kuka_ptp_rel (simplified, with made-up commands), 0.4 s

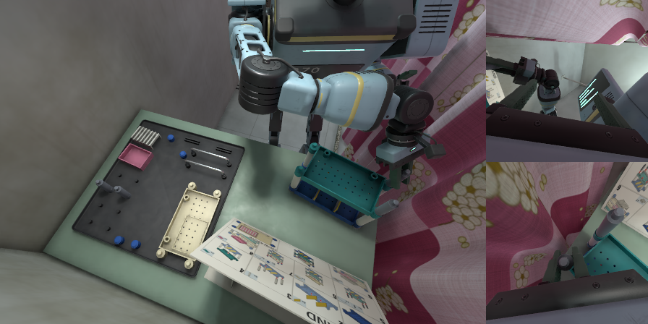R joints 130 -2 -97 90 -108 69 -108, 510 150 184, 51 26 -82, 46 -89 0, 21. L joints -24 4 3 143 -11 51 104, 252 223 224, 55 -24 80, -81 9 58, 110. Torso joints 429. Base. Camera 741 -231 741, -46 -4 -89, -2 100 -3

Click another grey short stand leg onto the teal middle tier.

R: PTP_REL {A1 0.14, A2 -0.07, A3 -0.17, A4 0.37, A5 -0.43, A6 0.14, A7 0.43}
R: GRIP(38.5)
